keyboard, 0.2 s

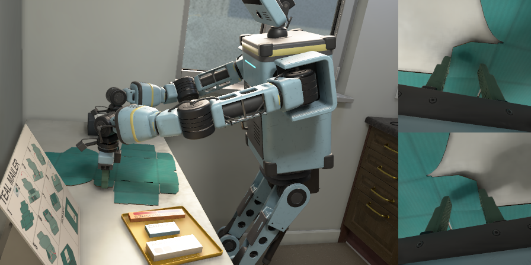R -283 609 1552, 1 100 -9, -14 9 99, 47. L -238 610 1227, -1 100 9, -13 -10 99, 47. Base. Camera 636, 4 31 95, 99 -13 0

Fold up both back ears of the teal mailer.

R> d1 r21 s7 k3 x1 L> a1 r22 w7 i3 j1 x1
